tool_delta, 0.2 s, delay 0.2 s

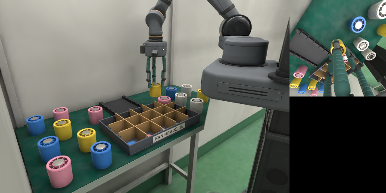R 48 281 897, 0 100 0, 79 0 61, 56. Base. Camera 389, 0 36 93, 100 1 0

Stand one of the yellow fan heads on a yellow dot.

R444493470500500509494
